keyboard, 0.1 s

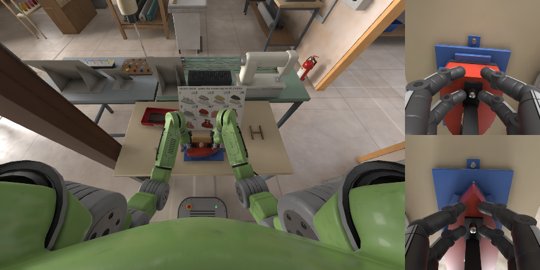R 79 737 358, -11 99 -1, 6 -1 -100, 14, tips 18 -15 147, 18 15 147, -18 16 147, -18 -16 146. L -90 736 356, 12 99 1, -7 0 100, 19, tips 18 17 146, 18 -17 147, -18 -16 147, -18 16 146. Base. Head 0 60. Camera 827, 0 87 50, 100 0 0

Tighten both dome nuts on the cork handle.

R> a2 w4 q13 L> d2 s3 q13 x1
